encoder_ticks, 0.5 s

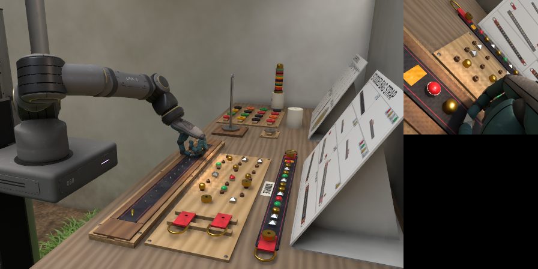R joints 51 71 90 130 -113 73 87, 448 135 795, 0 0 -100, 100 0 0, 3, tips 14 27 90, 15 48 92, 6 37 53. Torso joints 432. Base. Camera 778 -741 1140, -32 91 -28, 94 33 1
2624,2854,3070,3521,762,2875,3041,3,14,27,90,15,48,92,6,37,53,432,0,0,2048

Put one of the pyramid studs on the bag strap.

2622,2855,3069,3519,762,2875,3040,6,15,24,90,15,50,92,6,37,54,432,0,0,2048
